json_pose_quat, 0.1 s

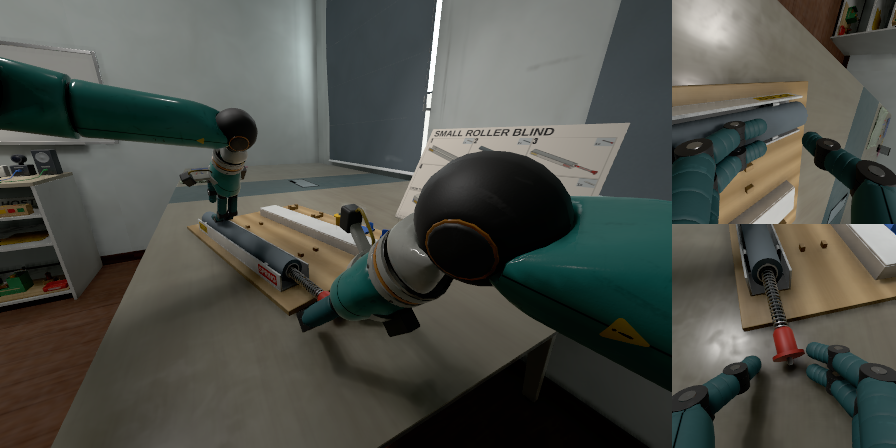R 357 263 27, 18 67 -72, 97 -22 4, 42, tips 0 -30 146, 12 29 147, -12 29 147. L 369 691 82, 1 69 -72, 2 72 69, 32, tips 0 26 145, 12 -24 146, -12 -24 146. Base. Head 46 19. Camera 165 67 236, 66 68 -32, 72 -70 0
{"right": {"position": [0.357, 0.263, 0.027], "rotation": [0.220, -0.718, -0.585, -0.305], "gripper": 0.042, "thumb": [0.000, -0.030, 0.146], "index": [0.012, 0.029, 0.147], "middle": [-0.012, 0.029, 0.147]}, "left": {"position": [0.369, 0.691, 0.082], "rotation": [0.000, -0.009, -0.927, -0.374], "gripper": 0.032, "thumb": [0.000, 0.026, 0.145], "index": [0.012, -0.024, 0.146], "middle": [-0.012, -0.024, 0.146]}, "base": [0.000, 0.000, 0.000], "head": [0.801, 0.326]}

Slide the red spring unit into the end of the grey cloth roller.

{"right": {"position": [0.357, 0.263, 0.026]}, "left": {"position": [0.369, 0.692, 0.081], "gripper": 0.034, "index": [0.012, -0.025, 0.147], "middle": [-0.012, -0.025, 0.147]}}
